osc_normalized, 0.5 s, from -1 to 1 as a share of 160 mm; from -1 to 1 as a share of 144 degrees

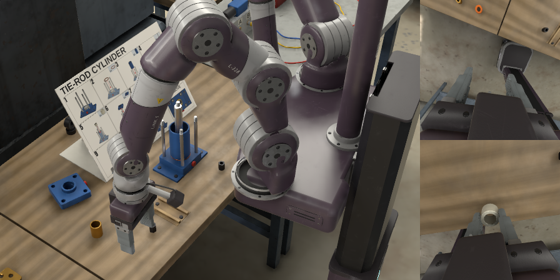R 249 -321 49, -1 0 -100, -15 -99 0, 34. L 251 379 301, 0 -1 -100, 1 -100 1, 66. Base. Camera -247 1064 1321, 32 -66 -67, -90 -44 0

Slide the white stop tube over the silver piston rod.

[0.358, 0.437, 0.567, 0.000, 0.000, 0.000, 0.49, 0.001, 0.006, -0.002, 0.000, 0.000, 0.000, -0.41, 0.000, 0.000, 0.000]
